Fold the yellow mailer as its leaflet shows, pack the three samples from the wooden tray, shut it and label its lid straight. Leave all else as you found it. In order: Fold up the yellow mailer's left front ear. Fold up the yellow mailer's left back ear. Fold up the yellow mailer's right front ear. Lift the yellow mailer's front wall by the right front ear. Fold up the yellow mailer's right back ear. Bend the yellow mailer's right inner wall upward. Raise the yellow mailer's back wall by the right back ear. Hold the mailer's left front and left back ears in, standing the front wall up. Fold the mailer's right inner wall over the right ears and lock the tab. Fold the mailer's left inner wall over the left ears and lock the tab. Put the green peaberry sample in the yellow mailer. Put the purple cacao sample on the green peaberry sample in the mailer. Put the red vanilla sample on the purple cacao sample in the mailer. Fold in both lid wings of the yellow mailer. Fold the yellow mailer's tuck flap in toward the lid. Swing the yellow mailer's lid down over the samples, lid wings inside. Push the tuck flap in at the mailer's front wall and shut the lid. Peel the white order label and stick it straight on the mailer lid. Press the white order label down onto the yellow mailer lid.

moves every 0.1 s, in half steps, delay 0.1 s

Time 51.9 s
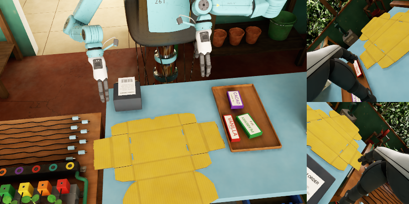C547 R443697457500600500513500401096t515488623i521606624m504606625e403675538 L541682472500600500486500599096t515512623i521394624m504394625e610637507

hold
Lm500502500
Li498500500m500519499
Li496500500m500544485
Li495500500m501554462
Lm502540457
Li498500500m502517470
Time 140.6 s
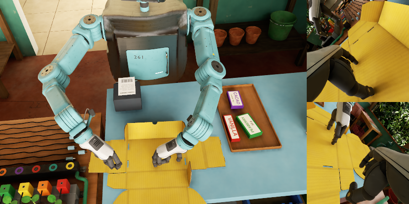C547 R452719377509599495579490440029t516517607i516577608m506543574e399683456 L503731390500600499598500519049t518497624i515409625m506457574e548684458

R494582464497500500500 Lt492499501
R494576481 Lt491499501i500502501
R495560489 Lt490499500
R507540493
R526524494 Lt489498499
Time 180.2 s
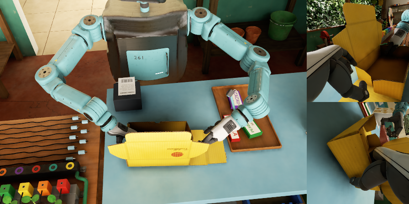C547 R467727399499596472600500497008t515534624i521557624m504558623e392685459 L537709400447583518557519580029t515484611i515422612m506457573e596683478

R501494496524500500500t501505499i500501500m500502501 L520498490476516468500t500495499i501506498m500500499
R501498498510500500500t501511497i499496499m500499500 L510508497489508485500t500500498i500500497m500500501
R500502500503502500500t502517494i499491497m500495498 L503514502497502493500t500499500i500501500m500499500
R500502500503502500500t502514495 L502514501498502496500t501493498i501506498m500500498
R500502500504500501500t502515494i500490496m500495498 L502512501498502496500t500501500i500499500m500500501
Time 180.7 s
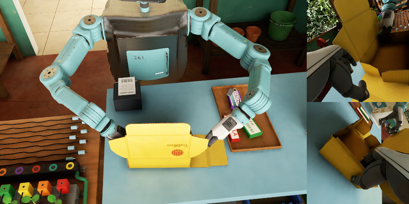C547 R467726399499599484600500496005t515539623i521559624m504560624e396684457 L540711398463592511566518573025t515481609i516425610m506456573e596681477

R496502499 L502512501496502495500t501496499i501503498m500500499
R478500499i499489496e487494505 L502512501496502495500t500504498i499496498m500500501
R458500500e472494512 L502512501496502495500m500500501
R447500502e467498516 L502512501496502495500i500497500
R450502504e470502515 L502512501496504495500
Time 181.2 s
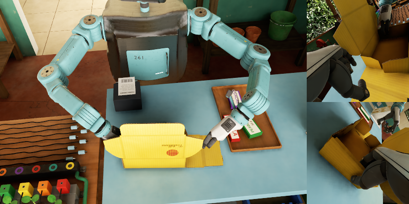C547 R460726399499599485600500497004t515539623i520558624m504559624e392683459 L541714398467594509568517571028t516483607i516423607m506457574e596681477

R469500502e481500509 L503512502496504495500
R488498499t501512496i500492498m500496499 L503512502496502495500
R498496499t501509497i500494498m500497499 L504512501496502495500
R500494500t500505499i500496499m500498500 L504512501498502496500
R500496500t500502499i500499499m500499499 L502512501498502496500
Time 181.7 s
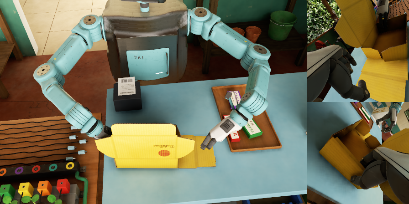C547 R456725399499599486600500497005t515538623i521559624m504559624e390683460 L542717399472596507571516568028t516483607i516423608m506457574e596682478

R500492500t500501500i500500499m500500499 L502512501496502495500
R501478508496500499500t500500499i500501500m500501500 L502512501496502495500
R502458518490500500500t500501499i500499500 L503510502496502495500
R500440527486500500500t500500499i499500500 L503510502496504495500
R505432531484500501500t500498500i500502500m500502500 L503510502496504495500
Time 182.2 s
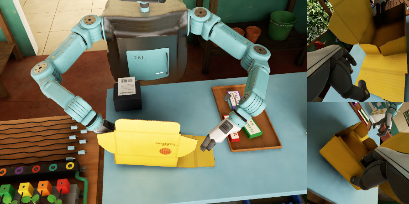C547 R456717402499598479600500496008t515537623i521560625m504561625e385680462 L543720399476597504573515566028t516483607i516423608m506456574e597683478

R520446524490500500500t500488501i500510500m500509500 L502512501496502495500
R537468517500500500500t500493501i500506500m500504500 L502512501496502495500
R555488510507500500500t500490501i500508501m500507501e533486477 L502512501496502495500
R564498504510500500500t500496501i501503501m500503501e547488472 L503512500496502495500
R565504502511500498500t500491500i501508500m500509500 L504512501496502495500
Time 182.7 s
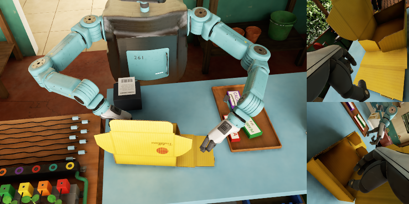C547 R467709406499598479600500496029t515526624i521570625m504569625e390675459 L543723399481598501575514564028t516483607i516423608m506456574e597683479

R560510501511500498500t501497500i500502500m500502500 L503512502496504495500
R550522502510500500500t501493500i500506500m500506500 L502512501496504495500
R539534501t500497500i500503500m500502500 L502512501498502496500
R524548500503500500500t500492500i500508500m500508500 L502510501498502496500
R514560500t500498500i500502500m500502500 L503510502496502495500
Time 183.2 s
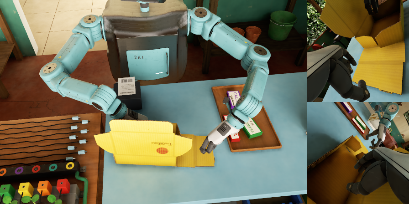C547 R479716407499599486600500496044t515518624i521578625m504577625e400678455 L544726400485599499578513562028t516483607i516423608m506456574e598684479

R510564500t500493500i500506500m500506500 L502510501496502495500
R510564500t500493500i500505500m500506500 L503512502496502495500
R506554499e503520502 L503512502496504495500
R503546500 L503512502496504495500
R500542500 L502510501496502495500
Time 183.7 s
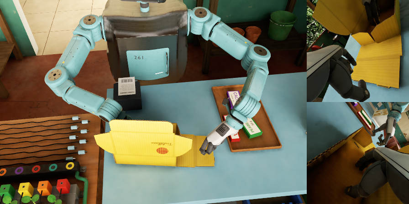C547 R481731407499599486600500496060t515509624i521584625m504584625e401685456 L545729400490599496580511559028t516483607i516423608m506456574e598685480

R500540500 L502510501496502495500
R496542499 Le503494500
hold
Ri501504501
R493542500t502502501i501505501 L501502496
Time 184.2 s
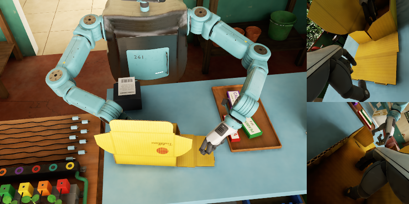C547 R481731407501599485600499496060t514508624i521582625m504585625e401686456 L546730401492599494581510558028t516483607i516423608m506456574e598684480

hold
Ri501506501
hold
Rt502502500i501506501 L500504493
Ri501507500
L500504493
Rt503502501i501508501
hold
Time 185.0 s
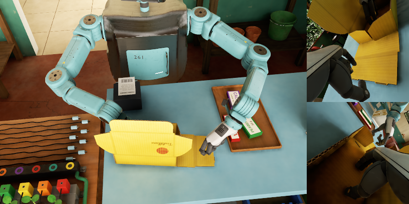C547 R481731407501599485600499496060t514509624i521583625m504585625e401686456 L546730400492599494581510558028t516483607i516423608m506456574e598684480

Ri501508501
L499506494500504500500
Ri501509500 L497516488500510500500
Rt503501500 L497524488500510500500
Ri501509499 L497530490
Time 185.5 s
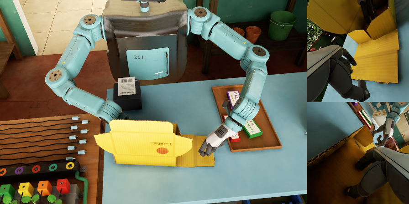C547 R481731407501599485600498496059t515510625i521583626m504585625e401686456 L545733399491599494583511554028t516483607i516423608m506456574e596686478

Ri501510499 L495526497
L488516496
L480506498
L477504498
Ri501510500 L477504498502502501500
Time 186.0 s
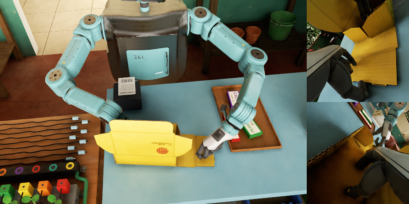C547 R481731407500599485600499496060t515509624i521583625m504585625e401686456 L543736399492599494583510554030t513485607i516423608m506456574e595687478

L475504497t503499500
Ri501511500 L475502497t505498500
L478498497t506497499
Ri501512500 L480494498t507495498
L480486498
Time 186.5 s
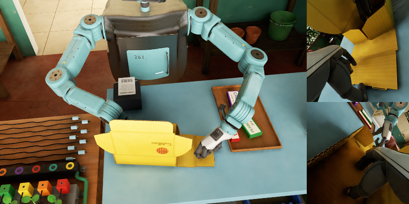C547 R481731407501599485600499496060t515509624i521583625m504585625e401686456 L542735399492600494584510553032t511487608i516423608m506456574e595687477

Ri501513500 L478480497t509493497
Rt503501501 L475480497
L472480497t509493496
Ri501513500 L468480500t509493496
Rt504503500i501513500 L466484500t509493496
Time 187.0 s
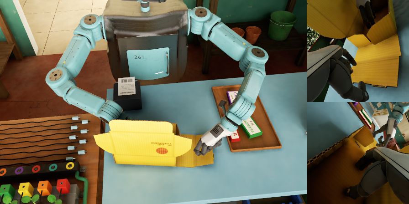C547 R481731407500599485600499496065t515506625i521587625m504585625e401686456 L540728399492599494584510553028t515483607i516423608m506456574e595684477

Rt501505500i500499501m500499500 L468488500
Rt501514500i500489500m500496500 L470490498t507497498
Rt502526498i500480499m500493499 L470494498t506499499
Rt503536495i500475497m500491498 L471496499t504502500
Rt503532496i501477498 L480488498t503503500e498486496
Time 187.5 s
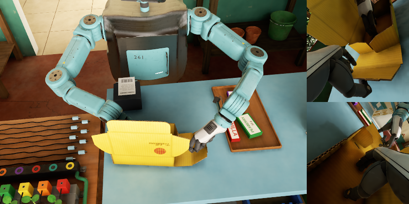C547 R481731407501599485600499496052t513513624i520584625m504578624e401686456 L533724400491599494584510553024t522479605i516423608m506456574e593683475

Rt504519498i501485499m500499500 L483480500498504503500t502504500
Rt501497501i501494500m500504501 L483468503495516511500t500504500
Rt499479503i502503501m500506501 L480468508493524517500t498504500
Rt499471503i502507501m500508501 L470480511492528519500t497503500
Rt500467503i503507502 L460494515493528517500t497503500
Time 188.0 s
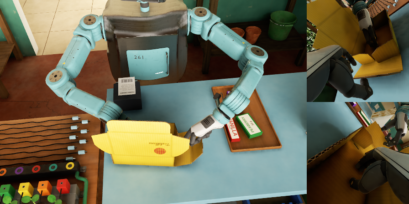C547 R482731407503599485600496496036t515529622i520580624m504581625e401687456 L528717402480598491589522539028t521483606i516423608m506456574e593683475

Rt500466502i503508502 L447508519496528517500t496502500
Rt501466500i503508501 L440516521496528517500t496501499
Rt502469498i502509500 L435520522496528517500t497500499
Rt504479497i502509500 L432522520498522513500t499498499
Rt502493498 L432520516501512508500t500497498e478516489
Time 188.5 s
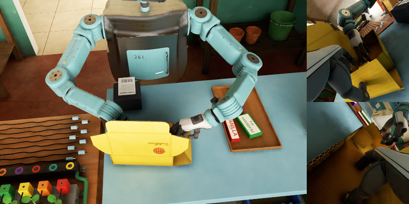C547 R481731407503599485600496496079t515491622i521585625m504584625e400687456 L512719408465593494592536515030t515485607i516423608m506456575e587691472

Rt502498500 L443510511
Rt502503501 L443512511t501499499
Rt501507502 L466512503t502500499
Rt500510502i501505501 L521502491t502501499
Rt500513501 L561498480500494500500
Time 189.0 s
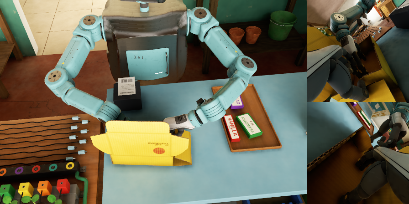C547 R481731407503599485600497496078t516493623i522587625m504584625e400687456 L504720410464593495592537514027t515482606i516423608m506456575e584691471

Rt500516500 L576498473501486498500t501502500
Rt501517500i501502500 L576494469502478494500t501502500
Rt501515499i501500500 L580500464503472490500t499506500e536474518
Rt501513499i501498500 L581508462505468489500t498508501
Rt502512500i501498501 L581512462505466489500t497509501
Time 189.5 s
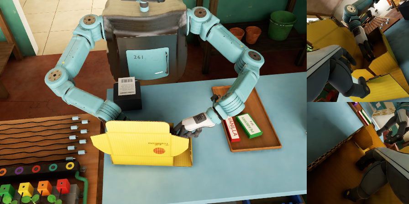C547 R481731407501599485600498496065t514506623i521587625m504584625e401687456 L524716403471595489589531533026t518481606i516423608m506456574e593686475

Rt502510500i501498501 L579518465504468491500t498507500
L581522469503470492500t499503500
Ri501499500 L567524479503478495500t500499499
Rt502508501 L535516488502490497500t500498499
Ri501499500 Lt500498499
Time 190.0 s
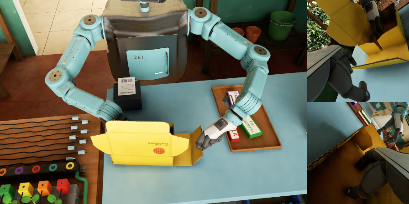C547 R481731407502599485600498496058t515511623i521585625m504584625e401687456 L541720398479597487582525552030t516485607i516423608m506456574e598685480

Rt502506501 L501504496
Ri501499501
Rt503502501 L499504494
Rt503500501i501499501
R494540501t503499501 L500502497502502501500t500499500
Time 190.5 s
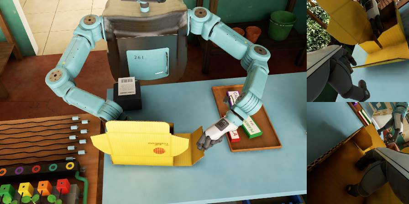C547 R481731407501599485600498496054t515515624i521585626m504584625e401686456 L541721398480597487582524552029t516484607i516423608m506456574e598685480

R494530501t503498501i501499500 L500500500499512509500
R494516501t503497501 L499498504496524517500i500501500
R494502501t503495501 L497496508493528520500
R493490503t503494500 L496492509493530520500
R487488505t502494500i500498500 L496490512493530520500
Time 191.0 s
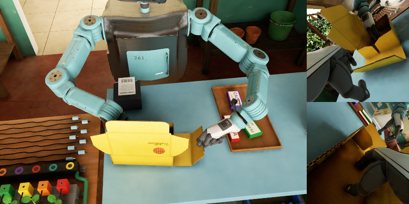C547 R480730407499599486600500496058t517512625i522584626m504584625e401686456 L540719399465593488586537534027t516483607i516424608m506456574e596689479

R481492509500504500500t499497500 L496492512494530523500t501499500i500501500e476508483
R476498513t497499500i499500500 L497496510495530521500
R476502513500504500500 L493498510493530520500t500497500i500503500
R483512507 L487510508494524515500i500502499m500500499
R493520503 L484520506496516509500t500494499i501506498m500500497
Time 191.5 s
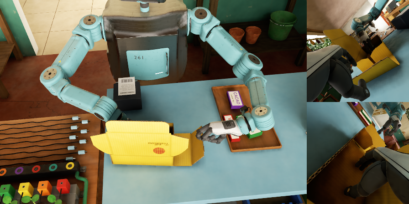C547 R475730410499599486600500493060t515509625i521584626m504584625e395685458 L538718402446584494584554509024t516480607i516426608m506456574e588692474

R500526500 L479528505499508504500t501497500i501504500m500501500
R501526498 L479532502t501498500i501504501m500500501
R498536499i500502500 L483530500i500503501
R498544499 L490522497t500497500i500505500
R496546499i500504500 L491518496t500497500
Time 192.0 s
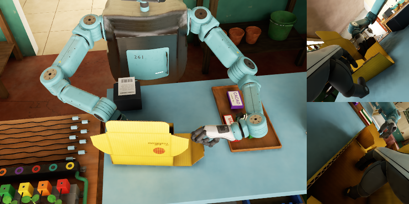C547 R476731410500599485600499493061t514507625i521581625m504584625e395687459 L533724404444583496583556506016t517476607i517433608m506456574e585695473

Rt501503499 L491516496t500496500i500505500
R494546498t501504500i501506501 L491516496t500496500
Rt502504500i501506501 L493516495i501505500
Rt502505500i501507501 L496512495t500497500
L499506494t501496500i501505500
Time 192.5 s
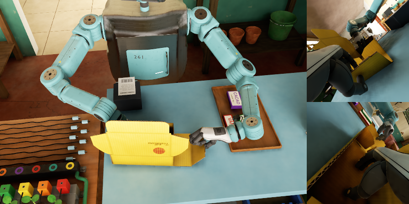C547 R476731410501599485600498493061t514507624i521582625m504584625e395687459 L531727404445583496583556506008t517471607i518439608m506456574e583697473

Rt502505501i501508501 L499500494t501499500i500501500
Rt502506501 L498500496t500497498i500503498m500500499
Ri501508501 L498500496t501492496i501507496m500500497
Rt502506501i501509500 Lt501487493i502512493
Lt502487493i502510494m500500497
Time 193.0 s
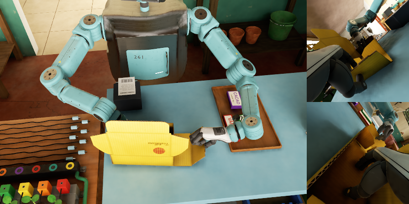C547 R476731410501599485600498493061t515508624i521582625m504584625e395687459 L531726404445583496583555506001t517467605i520448604m506455572e584696473

Ri501510500 Lt502485493i502509496m500500497
Rt502506500 Lt502485494i501507498m500500497
Rt502507500 Lm500500497
Ri501511500 Lm500500497
L496504495t502485492i501508496m500500497
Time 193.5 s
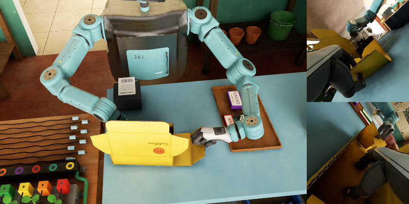C547 R475731410500599485600499493060t515508624i521583625m504584625e395687459 L531726404445583496583555506000t517465606i520451604m506452569e584696473

Li501508495
Lt502485491
Ri501511500
L488492496501500496500
L475472497502500487500
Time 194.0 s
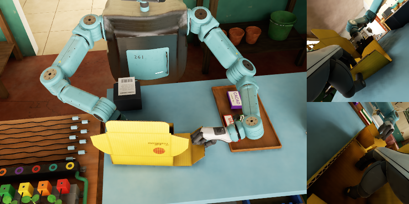C547 R475731410500599485600499493060t515509624i521583625m504585625e395687459 L531725404446584496584554506000t517465606i520451604m506451568e584696473

Rt502507501i501512500 L468464497503500478500
L466472496504500471500e505458489
Re503510500 L466482496503500468500
L466486496504500466500
Rt503508500 L462484498504500466500
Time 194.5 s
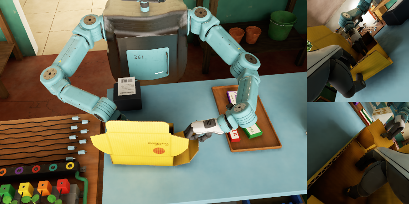C547 R475731410500599485600499493062t515508625i521586625m504584625e395686458 L526718404471596497596529506000t517465606i520451604m506451568e585685470

L458484497506498467500m500502499
Ri500507500 L450484498506498467500t503485491
Ri500504500 L441486497504500466500
L434494500504500466500m500502499
Ri500502500 L432502498506498467500
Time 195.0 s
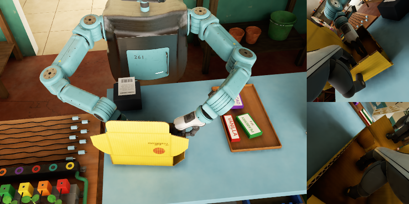C547 R475731410500599485600499493063t514509625i521590625m504584625e395686458 L515712405503600499600497507000t517466606i520451604m506450567e575674462

Rt504508500 L434512500506498467500
Ri500500501 L435520498505498469500t503485492m500502500e425472481
Rt504509500i500499501 L473520496503498490500t501493496i500503498m500501500
Ri500498501 L533514492502498518500t500501500i500500501m500501500
Ri500497500 L564512489501498533500i500499500m500501500
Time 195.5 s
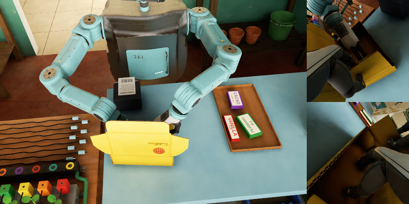C547 R475731410500599485600499494063t514509624i521590626m504584625e395686458 L508711406517599500598483507001t516466606i520451604m506449567e566669459

Ri500496500 L569516490500498534500i500499500
Rt505510500i500496500 L553510491501500530500
Ri500495500 L540498492500500524500t500501500i500498500m500501500
L525480493498500516500t500507501i499490501m500502501
Rt505511500i500494500 L512466494500500507500t501507499i499488503m500503501
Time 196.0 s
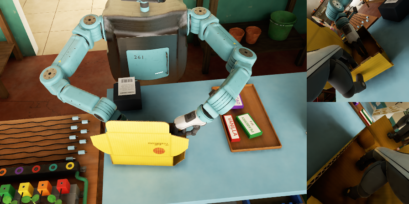C547 R476731410500599485600499494064t515507624i521588625m504584625e395686458 L520710405494600499600506507005t516470607i520447604m506451568e579676465

Rt505512500i500493500 L505460493t501505499i499490502m500504504
L505464493500498503500t500504500i498493502m500503503e503476500
Rt505513500i500492501 L515478493499496504500t499505500i498492501m500502503
Ri500491501 L523488492498496506500t500504500m500502503
Ri500490501 L526498491497496508500t500504500i499493500
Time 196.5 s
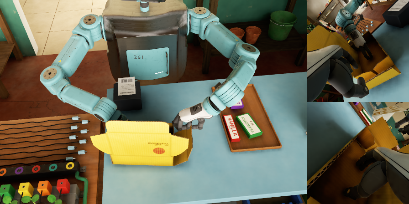C547 R476731410500599485600499494064t515507624i521588625m504584625e395686458 L523701404490600498599510509019t516478606i517432607m506455573e581672466

Rt505514499 L530502489496496509500i499496500m500501501
Ri499489500 L531506490496496509500t499505501i499493500
Rt505515499i499488500 L533504489496494509500t499502500i499497500
L533506489496494509500t499504501i499494500
Rt506516500i499487500 L533504489496494509500t500501501i500499500
